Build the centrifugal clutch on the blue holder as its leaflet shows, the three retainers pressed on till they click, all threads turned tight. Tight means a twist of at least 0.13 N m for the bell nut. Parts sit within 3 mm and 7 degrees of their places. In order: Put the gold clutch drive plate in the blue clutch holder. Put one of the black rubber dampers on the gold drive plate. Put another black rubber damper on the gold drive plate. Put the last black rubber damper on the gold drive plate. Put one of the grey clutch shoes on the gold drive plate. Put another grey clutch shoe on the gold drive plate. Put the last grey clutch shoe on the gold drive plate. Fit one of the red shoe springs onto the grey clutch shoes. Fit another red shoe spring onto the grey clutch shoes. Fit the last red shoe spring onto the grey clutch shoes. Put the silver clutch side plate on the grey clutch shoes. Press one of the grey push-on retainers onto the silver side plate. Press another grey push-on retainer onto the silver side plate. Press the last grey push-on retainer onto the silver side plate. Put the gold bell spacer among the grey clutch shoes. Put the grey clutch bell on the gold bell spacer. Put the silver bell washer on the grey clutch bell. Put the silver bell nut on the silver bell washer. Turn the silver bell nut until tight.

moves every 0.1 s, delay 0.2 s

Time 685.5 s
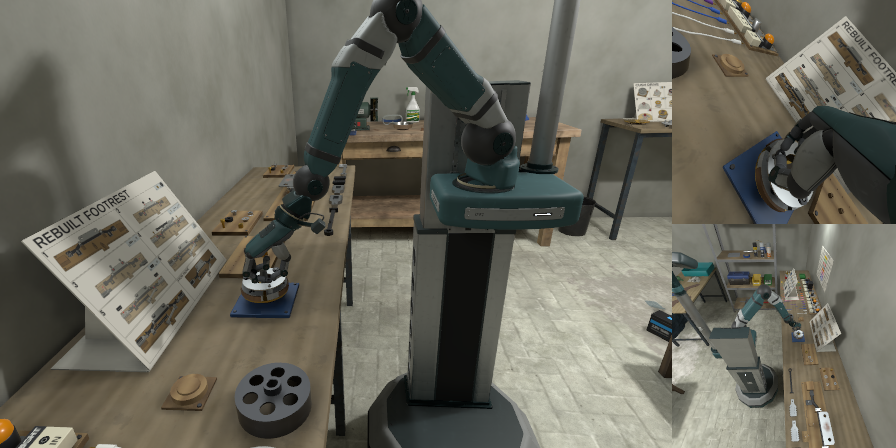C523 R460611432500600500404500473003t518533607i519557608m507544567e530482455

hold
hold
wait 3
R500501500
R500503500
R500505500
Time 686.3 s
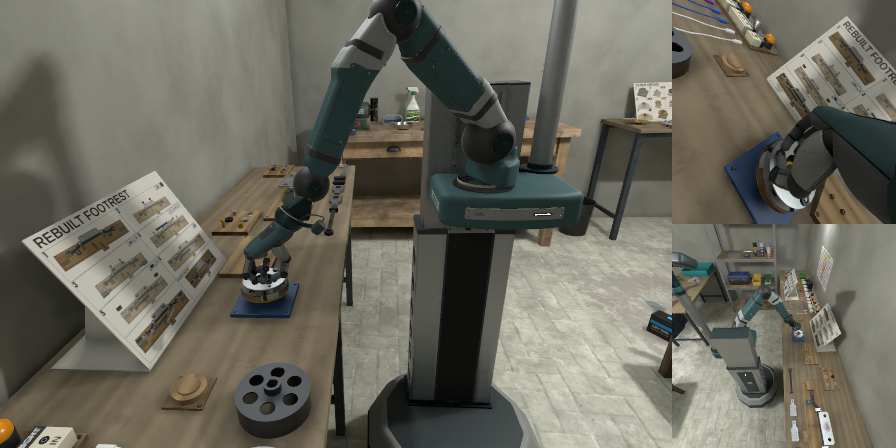C523 R460611432500600500404500473003t518533607i518557609m507544568e530483455

R500505500
R500503500
R500501500t501503498i501497498
hold
hold
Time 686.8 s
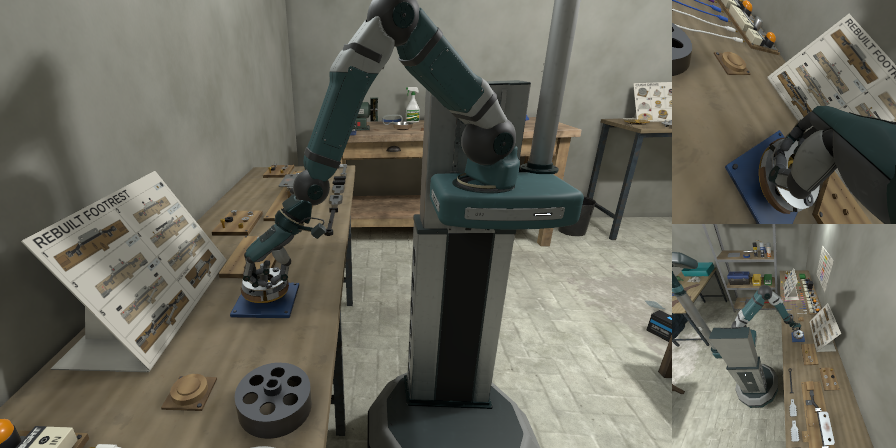C523 R460613432500600500404500473002t518533607i518557608m507544568e528484455

R500502500t500504498i500495498
R500504500t500505498i500494498m500500498
R500507500t500506497i501493497m500500497
R500509500t501507497i502492497
R500510500t501508496i502491496m500500497
R500511500i502490496m500501498
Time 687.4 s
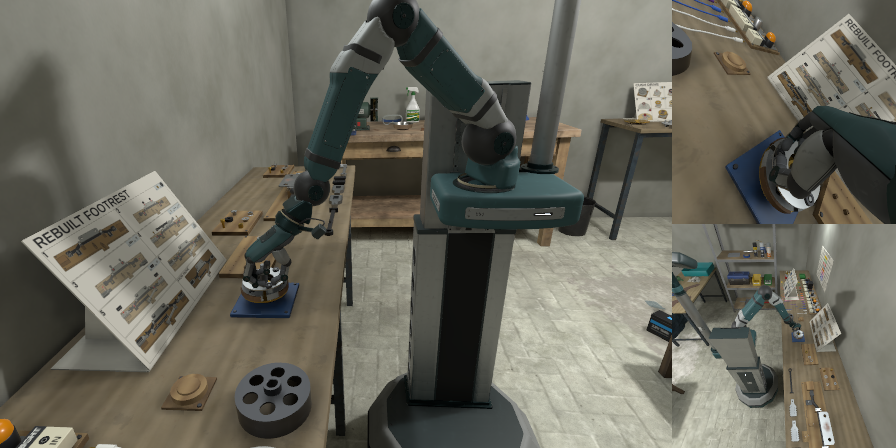C523 R460613432499600500404499473002t518533607i518557608m507544566e528484455

Rt501509496
Ri501490496m500501499
hold
hold
R500507501t501504498i500495498
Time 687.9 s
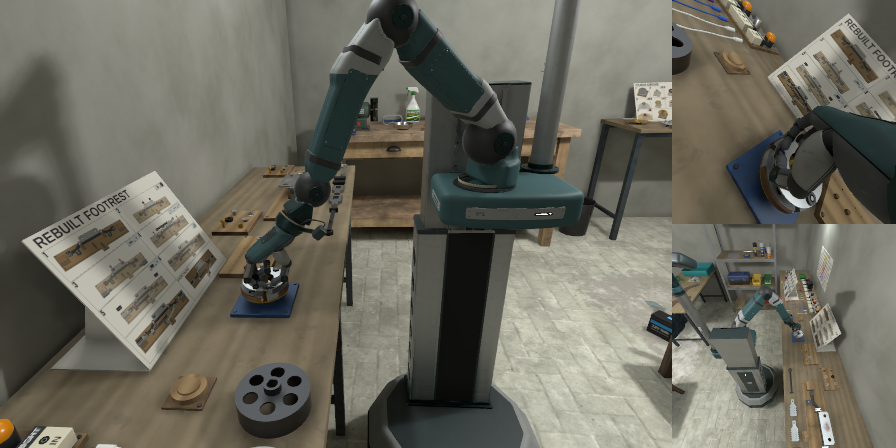C523 R460614432499600500404499473003t517533606i520557608m507545563e528484454

R500504501t501500500i500499500
R500502501t500497500i500502500
R500500500t500495501i500504500
R500499500t500495501i500505500
R500498500t500499500i500505500m500499502
